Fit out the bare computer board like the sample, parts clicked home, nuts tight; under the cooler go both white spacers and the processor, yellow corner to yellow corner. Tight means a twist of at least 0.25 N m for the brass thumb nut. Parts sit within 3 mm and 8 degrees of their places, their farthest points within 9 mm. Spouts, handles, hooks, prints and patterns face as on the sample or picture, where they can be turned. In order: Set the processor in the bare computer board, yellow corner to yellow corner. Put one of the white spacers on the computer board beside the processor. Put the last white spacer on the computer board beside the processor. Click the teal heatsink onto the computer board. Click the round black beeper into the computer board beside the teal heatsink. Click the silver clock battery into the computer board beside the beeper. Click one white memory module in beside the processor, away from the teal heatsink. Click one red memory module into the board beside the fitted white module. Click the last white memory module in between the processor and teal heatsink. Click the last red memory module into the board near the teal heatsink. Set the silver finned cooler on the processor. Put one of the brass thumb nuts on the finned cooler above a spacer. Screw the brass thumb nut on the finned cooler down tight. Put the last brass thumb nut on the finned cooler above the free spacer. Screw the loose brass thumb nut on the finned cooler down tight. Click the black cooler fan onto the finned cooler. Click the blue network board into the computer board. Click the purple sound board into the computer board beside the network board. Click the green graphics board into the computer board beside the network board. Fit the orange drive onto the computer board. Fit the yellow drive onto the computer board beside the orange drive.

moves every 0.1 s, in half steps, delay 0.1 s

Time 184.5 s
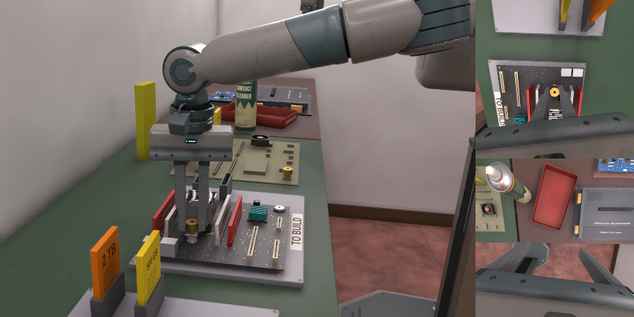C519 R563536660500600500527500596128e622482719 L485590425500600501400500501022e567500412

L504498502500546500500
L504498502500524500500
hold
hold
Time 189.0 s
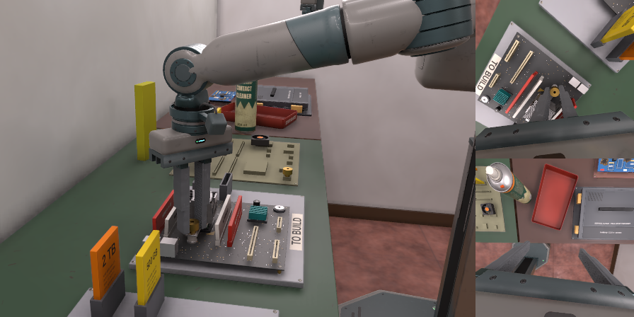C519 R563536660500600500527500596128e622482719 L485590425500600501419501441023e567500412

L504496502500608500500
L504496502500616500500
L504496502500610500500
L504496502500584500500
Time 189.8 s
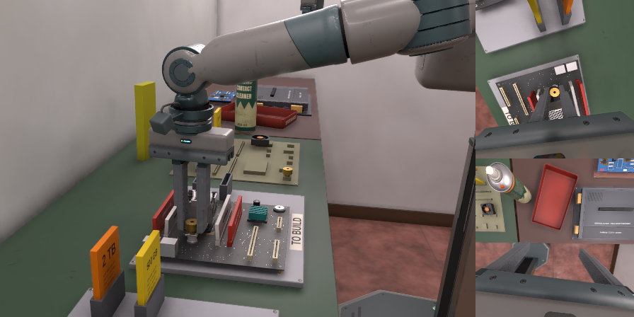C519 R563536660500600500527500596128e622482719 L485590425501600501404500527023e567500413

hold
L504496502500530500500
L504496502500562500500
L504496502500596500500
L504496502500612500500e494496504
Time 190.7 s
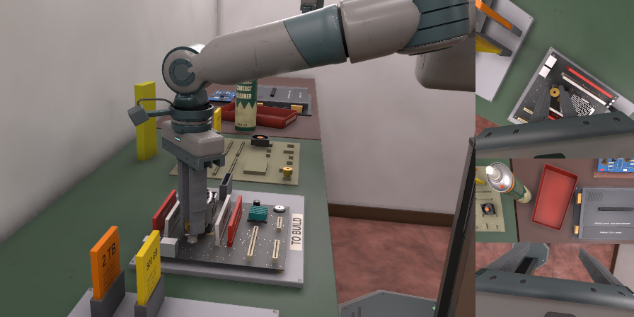C519 R563536660500600500527500596128e622482719 L486590424501600500456500590023e567499413

hold
hold
hold
L504496502500500500510
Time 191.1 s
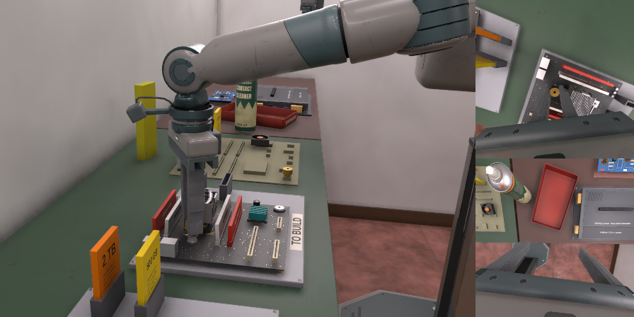C519 R563536660500600500527500596128e622482719 L486590424501600500464500593023e567499413

L504496502500500500505
L502496501500496500500
L502498501500474500500
L502498501500446500500
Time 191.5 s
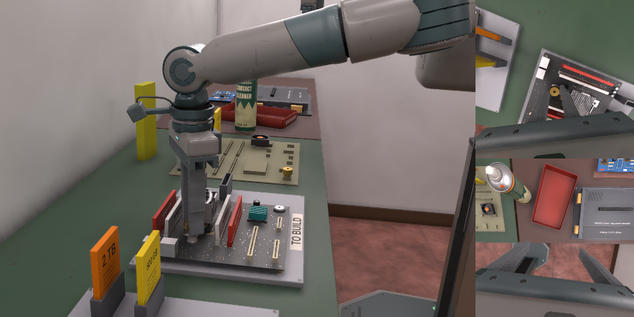C519 R563536660500600500527500596128e622482719 L486590425501600500462500593028e566499413

L502498501500418500500
L502496501500400500500
L504496502500390500500
L504498502500386500500e495494502
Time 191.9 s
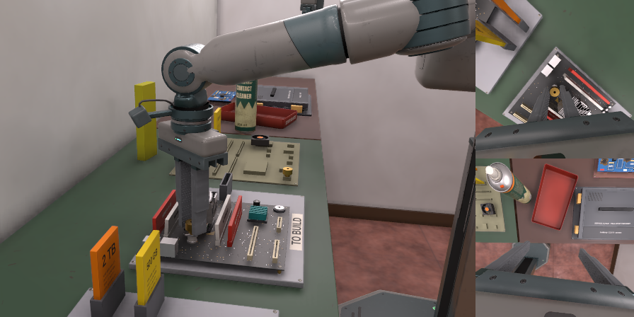C519 R563536660500600500527500596128e622482719 L485590424501600500429501571028e566500413

L504498502500386500500
L501496503500386500500
L502496501500386500500
L502496501500386500500
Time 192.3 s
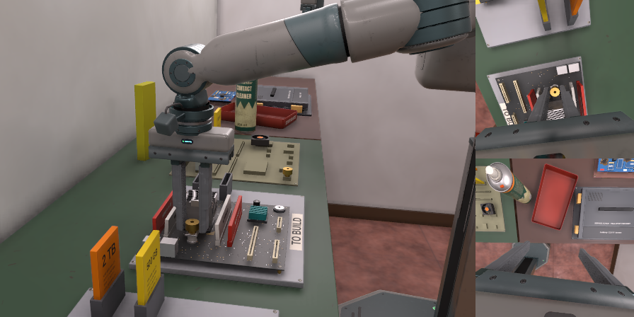C519 R563536660500600500527500596128e622482719 L485590425501600501400501502028e567499413

L502498501499396502500
L502498501499412502500
L504498502500442500500
hold
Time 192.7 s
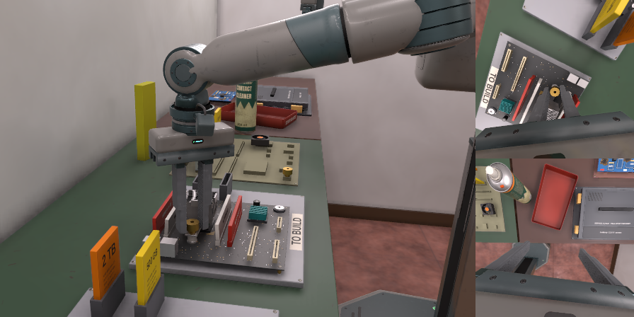C519 R563536660500600500527500596128e622482719 L485590425500600501416500446028e567499412

hold
L502496501
hold
L502496501499500502472
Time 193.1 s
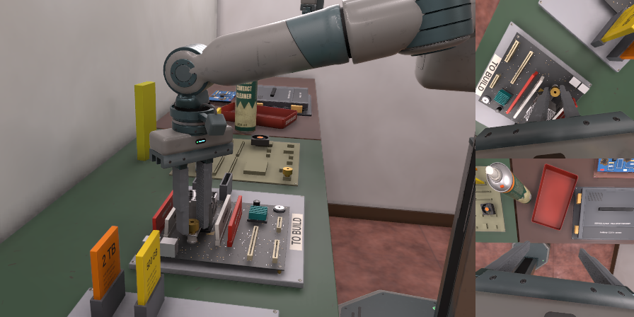C519 R563536660500600500527500596128e622482719 L485590425500600502420501440028e567499412

hold
L504498502500500500500
hold
L504498502500516500500
L504498502500546500500
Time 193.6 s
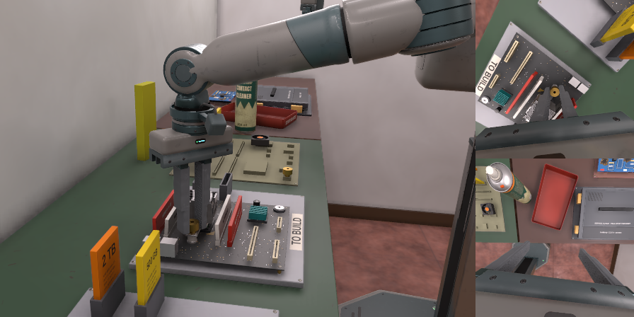C519 R563536660500600500527500596128e622482719 L485590425500600501420501440023e567499412

L504498502500578500500
L504496502500604500500e491496504
L504498502500612500500
L504498502500608500500
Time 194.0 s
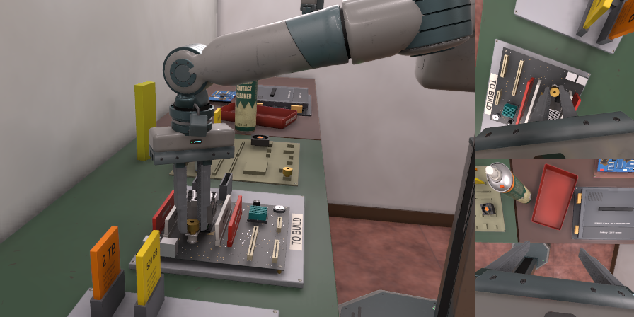C519 R563536660500600500527500596128e622482719 L485590425500600501404500473023e567499412

L504498502500582500500
L504496502500548500500
hold
hold
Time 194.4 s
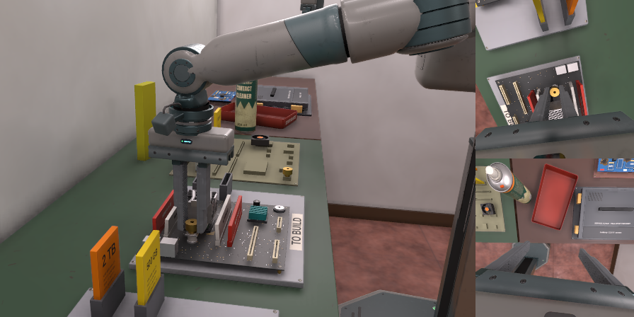C519 R563536660500600500527500596128e622482719 L485590425501600501403500526023e567499413

hold
hold
L504496502500528500500
L504496502500556500500
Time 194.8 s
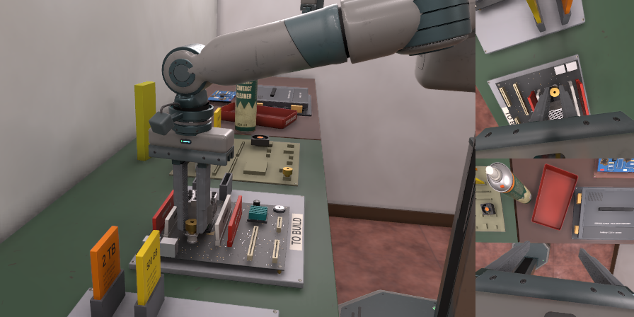C519 R563536660500600500527500596128e622482719 L485590425501600501404500528023e567499413

L504498502500586500500
L504498502500600500500
L504498502500600500500
L504498502500590500500
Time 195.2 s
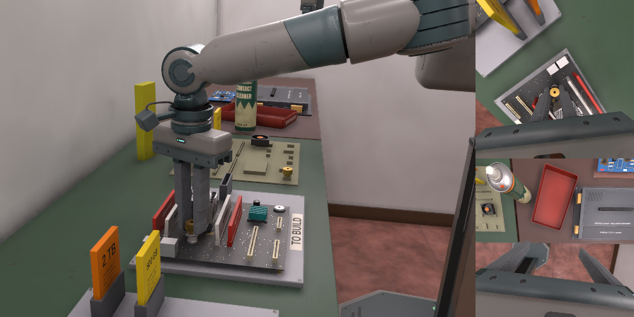C519 R563536660500600500527500596128e622482719 L485590424501600501427500569023e567500413

L504498502500562500500
hold
hold
hold
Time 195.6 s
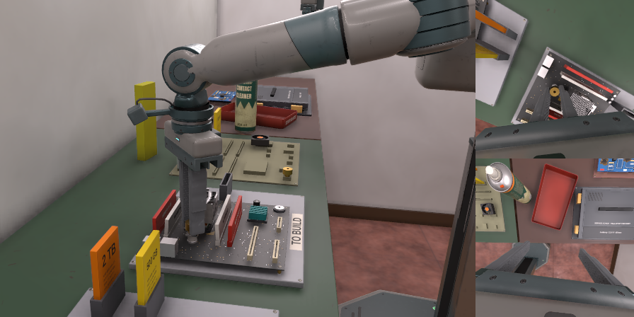C519 R563536660500600500527500596128e622482719 L486590425501600500454500589023e567500413

hold
L502498501500520500500e491492504
L502498501500538500500
L502498501500552500500
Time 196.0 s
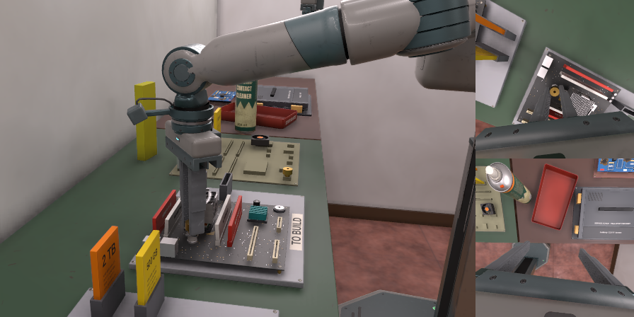C519 R563536660500600500527500596128e622482719 L486590425501600500456500590023e566500413

L502498501499552502500
L502498501499538502500
hold
hold
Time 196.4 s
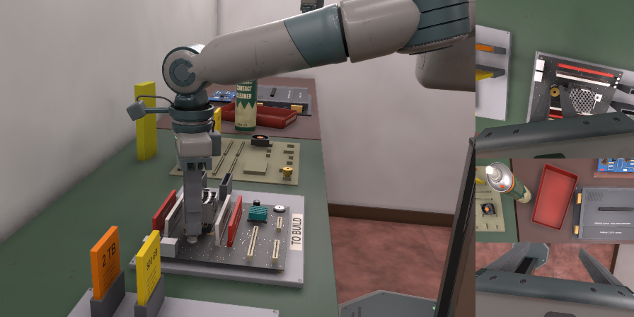C519 R563536660500600500527500596128e622482719 L486590424501600500483500599022e567499413

hold
hold
L502498501500504500510
L502498501500502500506
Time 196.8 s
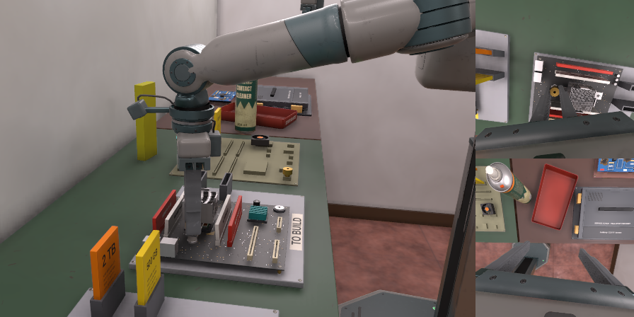C519 R563536660500600500527500596128e622482719 L486590424501600500485500599024e567499413

hold
L504496502
hold
hold
L502490501
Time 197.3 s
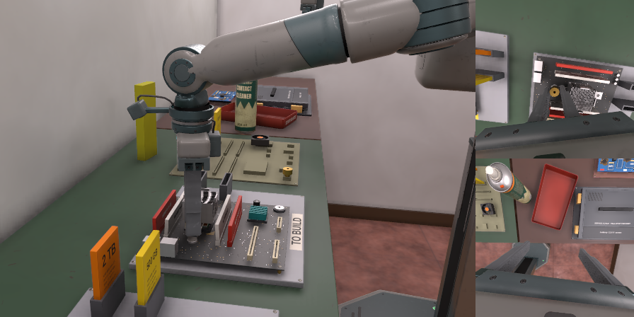C519 R563536660500600500527500596128e622482719 L486590425501600500485500599027e567499413

L502478501
L502458501
L504438502
L509430509498496499500
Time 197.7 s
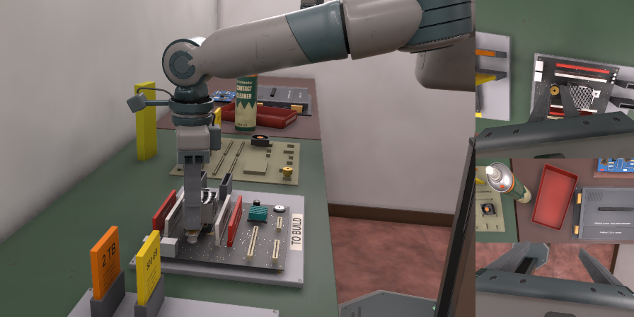C519 R563536660500600500527500596128e622482719 L486586425501600500485500599027e567499412

L515438523498488499500
L527458543500478500500
L539476565500468500500
L547488578500460500503
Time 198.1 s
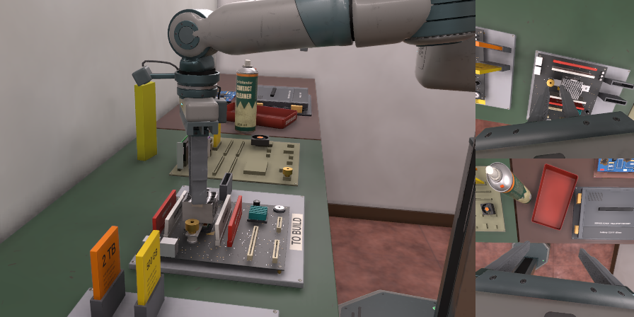C519 R563536660500600500527500596128e622482719 L488577429501600500477501597027e570497411

L552494587500456500500
L553496590500456500500
L554498591501456498500
L554498588503456499500
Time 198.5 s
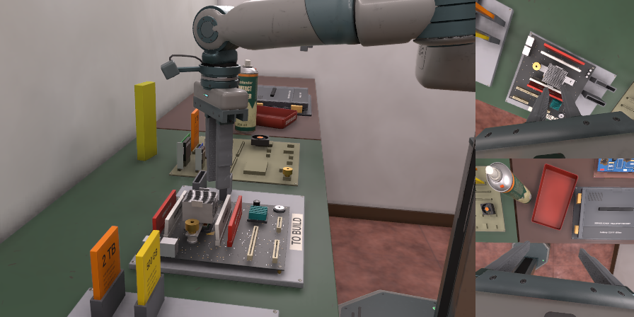C519 R563536660500600500527500596128e622482719 L497576446501600499451501587030e573497409

L554498588503454499500
L554498588502454501500
Re496500498 L553498588500454500500e485494508
L553498588500454500503
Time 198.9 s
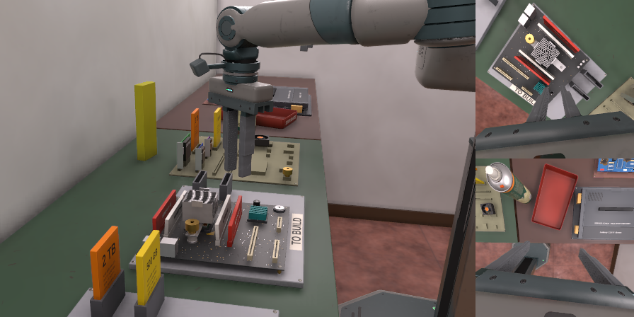C519 R563536660500600500527500596128e622482719 L506576461500600499429501570030e573497409

L553498590500454500500
L553498590503456499500
L553498588503456499500
L552498587503454499500
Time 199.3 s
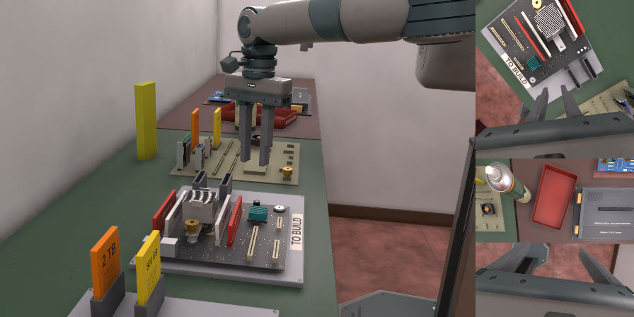C519 R563536660500600500527500596128e622482719 L515576476500600500413501549033e569496411

L553498588500454500500
L553498588500454500500e452496532
L553498588500456500500e448496536
L552498587500456500503e444496539
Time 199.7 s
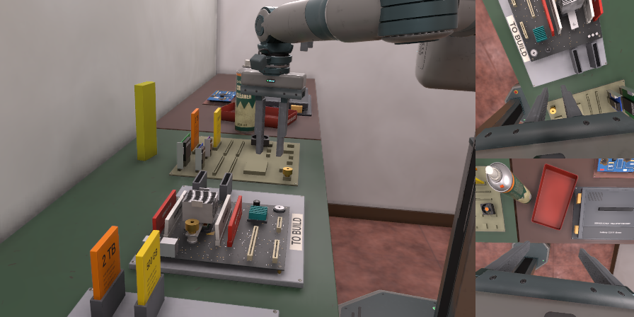C519 R563536660500600500527500596128e622482719 L524576491500600499403500524033e561496416

L551500585500456500500e441502544
L547506578502454501500e445502546
L543518569503456499500
L536534557503464499500
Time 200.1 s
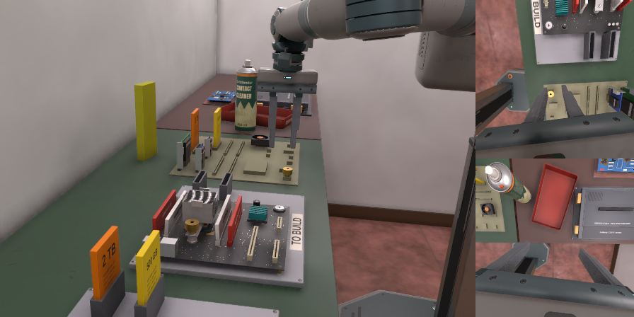C519 R563536660500600500527500596128e622482719 L532577505500600500400500498036e552496424

L529552544501478498500
L518556530
L511552517
L505536507
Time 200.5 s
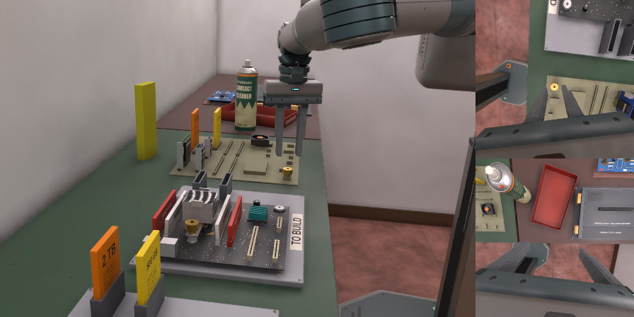C519 R563536660500600500527500596128e622482719 L535587511501600500401501488036e546501429

hold
hold
hold
hold
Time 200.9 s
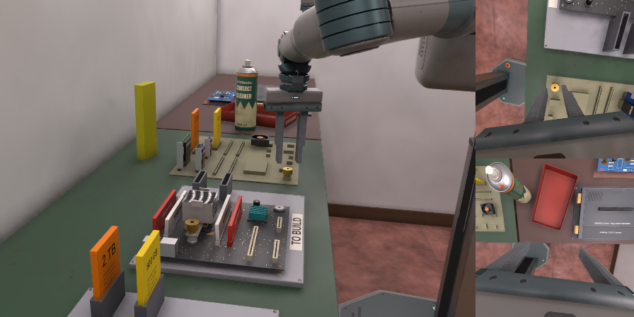C519 R563536660500600500527500596128e622482719 L535589511501600500401501488036e546502430

hold
hold
L501500498
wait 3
L503508499
L503516499
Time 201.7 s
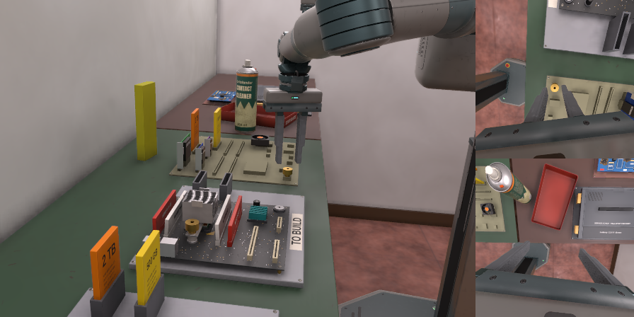C519 R563536660500600500527500596128e622482719 L535589511501600500401501488036e546502429

L503524499
L501526498
L501526498501500503500
L503522499
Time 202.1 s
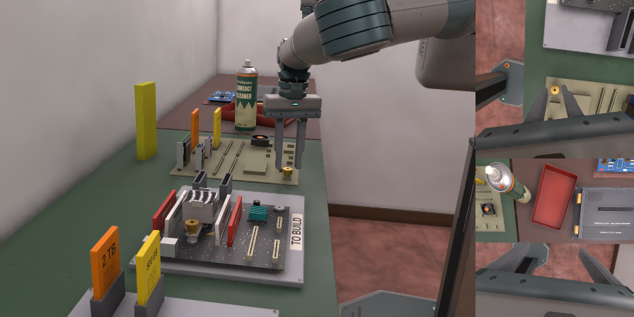C519 R563536660500600500527500596128e622482719 L535593511501600500401501488036e546504430

L503516499
L502506501500500500500
hold
L500498500500500500464
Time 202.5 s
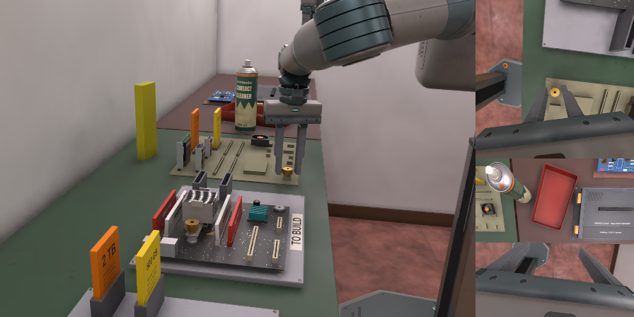C519 R563536660500600500527500596128e622482719 L535596511500600500401500488036e546506430

hold
hold
hold
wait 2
L503486499
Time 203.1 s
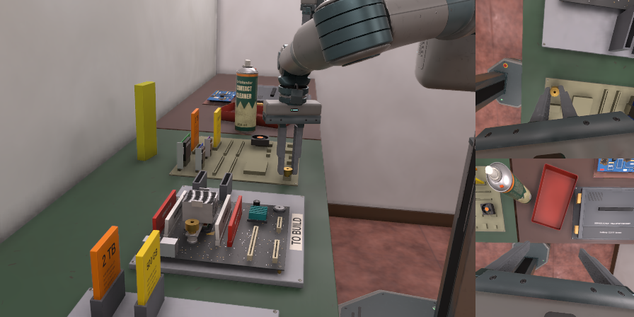C519 R563536660500600500527500596128e622482719 L535596511500600500401500488022e546506430

L503472499e497480501
L499450497
L496438491
L490440484500492500500
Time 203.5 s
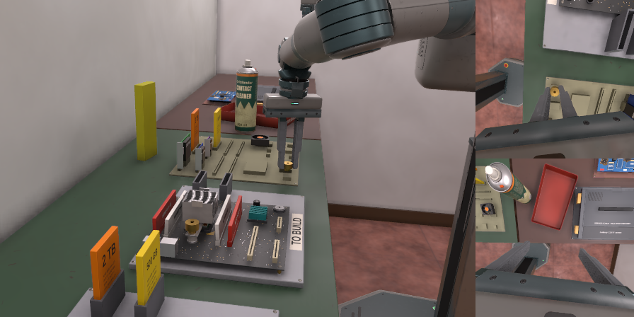C519 R563536660500600500527500596128e622482719 L535591511500600500401500488022e546503429

L486452479500482500500
L482468475500470500500
L479478471500462500500
L475486465500458500500
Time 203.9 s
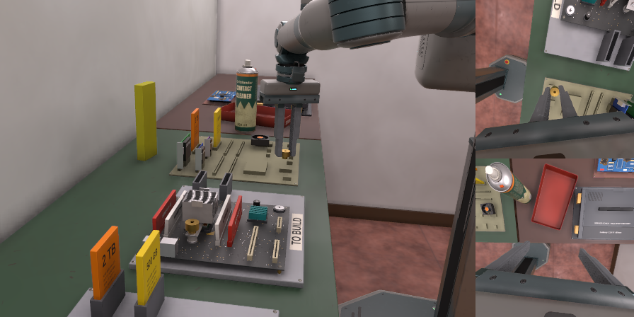C519 R563536660500600500527500596128e622482719 L532583507500600500403500476022e550499426

L472492463500456500500
L469496459499456502500
L468498457499456502500
L468498457499454502500
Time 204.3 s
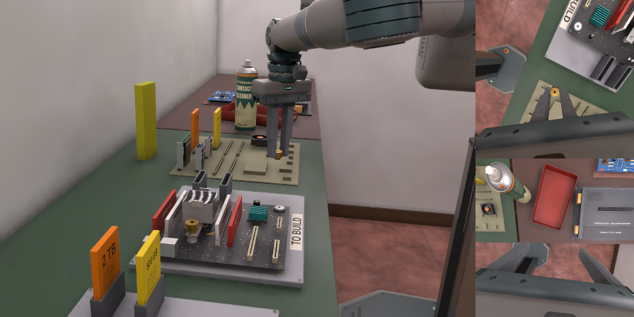C519 R563536660500600500527500596128e622482719 L527582501500600500412500452022e554499422

L468498457500454500500
L468498457500454500500
L468498457500456500500e515492488
L468498457499456502500
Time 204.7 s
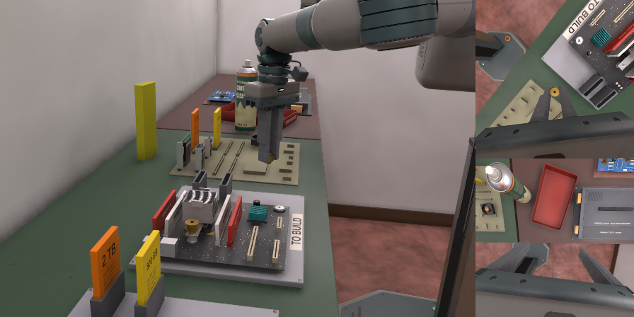C519 R563536660500600500527500596128e622482719 L520582492500600500431500428022e559499418

L466498458499456502500
L467498456499454502500
L467498458500454500500
L468498457500454500500
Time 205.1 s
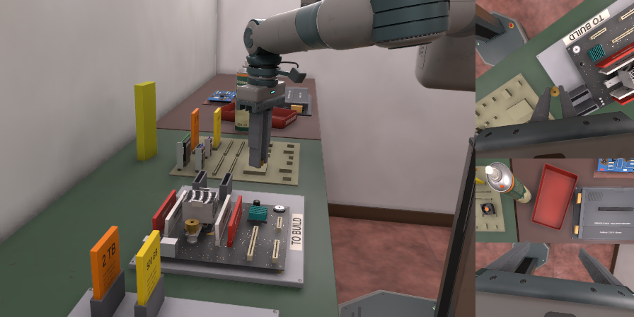C519 R563536660500600500527500596128e622482719 L514582485500600500453500412022e562498416

L468498457500454500500
L468498457499456502500
L468498457499456502500
L467498458499456502500
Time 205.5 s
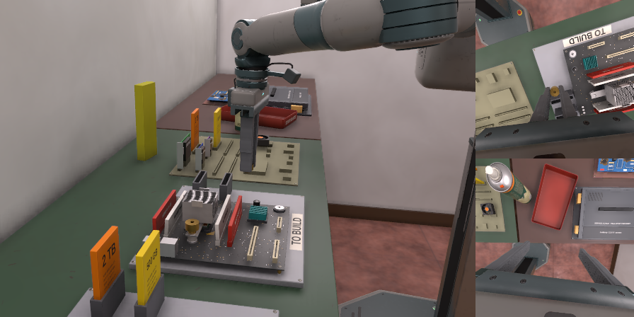C519 R563536660500600500527500596128e622482719 L508582477500600500478500402022e564498414

L468496457500454500500
L467496458500454500500
L468496457500454500500
L468498457499454502500
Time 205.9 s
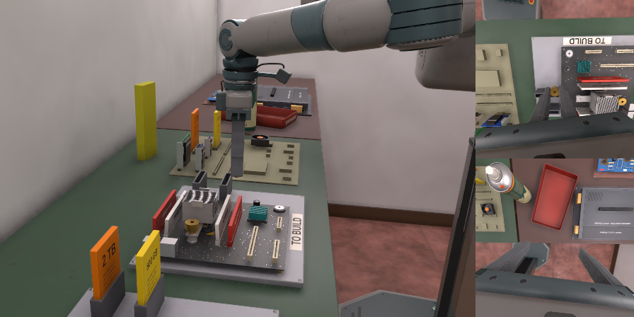C519 R563536660500600500527500596128e622482719 L503582471500600500502500400022e565498414

L468498457499456502500
L467498458499456502500
L467498458500456500500
L467498458500454500500e487496507
